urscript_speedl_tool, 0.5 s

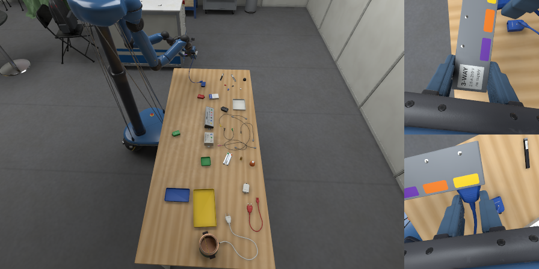R -84 1165 1746, 27 92 28, 93 -18 -31, 26. L -178 1175 1826, 67 74 -5, -28 20 -94, 50. Base. Camera 2206, 0 80 60, 100 1 0

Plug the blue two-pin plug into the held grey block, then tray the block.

speedl(in_tool([-0.010, 0.001, 0.003, 0.00, -0.03, 0.00]), a=5) # right
rq_move(255) # right
speedl(in_tool([0.000, -0.009, -0.001, 0.04, 0.00, -0.09]), a=5) # left
rq_move(148) # left
set_base([0.000, 0.000, 0.000])
